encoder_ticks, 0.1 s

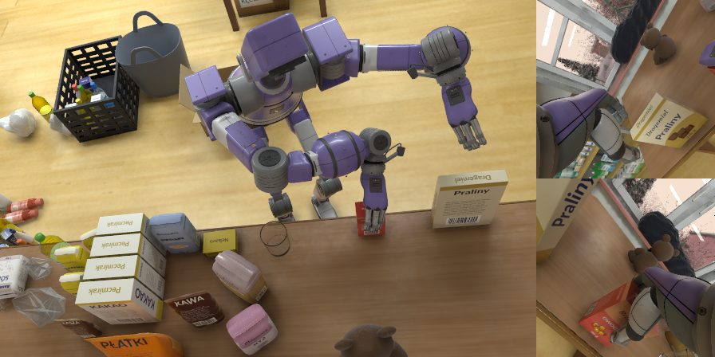R joints 130 -10 -99 84 -124 108 -79, 522 106 83, 6 -29 -96, 96 -26 14, 67, tips 15 3 124, 21 85 126, 3 85 125, -13 85 122. L joints 111 64 -28 109 67 -98 -5, 534 360 322, 29 35 -89, -89 44 -12, 59, tips 15 -10 125, 21 -84 125, 4 -83 125, -13 -84 121. Torso joints 278. Camera 1094 -155 1303, -56 2 -83, 33 92 -20
3526,1936,920,3007,638,3272,1153,67,15,3,124,21,85,126,3,85,125,-13,85,122,3308,2780,1731,3294,2809,938,1996,59,15,-10,125,21,-84,125,4,-83,125,-13,-84,121,278

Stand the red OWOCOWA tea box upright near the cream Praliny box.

3526,1936,920,3006,639,3272,1153,74,15,2,124,21,91,125,3,91,125,-13,92,122,3308,2780,1731,3294,2809,938,1996,59,15,-10,125,21,-84,125,4,-83,125,-13,-84,121,278
